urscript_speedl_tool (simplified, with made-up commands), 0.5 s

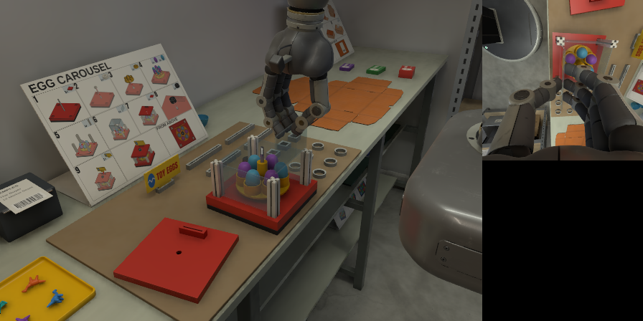R 84 304 695, -8 99 6, -82 -10 57, 0, tips 0 -11 176, 30 9 178, 0 10 178, -30 10 178. Base. Camera 1314, -2 48 88, 100 4 0

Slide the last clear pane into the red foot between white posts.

speedl(in_tool([0.000, -0.008, 0.089, 0.00, 0.00, 0.01]), a=5)
rq_move(255)
set_thumb([0.000, 0.000, 0.000])
set_index([0.000, 0.000, 0.000])
set_middle([0.000, 0.000, 0.000])
set_ring([0.000, 0.000, 0.000])
set_base([0.000, 0.000, 0.000])
